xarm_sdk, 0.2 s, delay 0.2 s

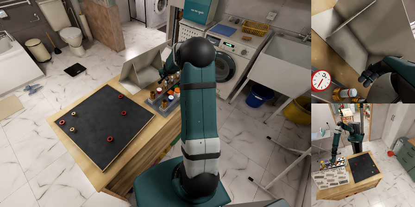R 671 -141 127, 5 -31 -95, 99 17 0, 45, tips 15 17 125, 24 77 126, 6 76 126. Base. Head -18 52. Camera 12 149 778, 59 -19 -79, -31 -95 0
arm.set_servo_cartesian([670.6, -140.6, 127.0, -180.0, 18.3, 99.9])
arm.set_gripper_position(401)
arm.move_thumb(15.3, 16.6, 124.7)
arm.move_index(23.6, 77.2, 125.8)
arm.move_middle(6.0, 76.5, 125.6)
base.move(0.0, 0.0, 0.0)
head.move(-18.2, 51.8)

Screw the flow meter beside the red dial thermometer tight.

arm.set_servo_cartesian([671.1, -140.8, 126.7, -180.1, 18.5, 100.4])
arm.set_gripper_position(359)
arm.move_thumb(15.3, 18.6, 124.6)
arm.move_index(23.6, 75.0, 125.4)
arm.move_middle(6.5, 75.5, 125.1)
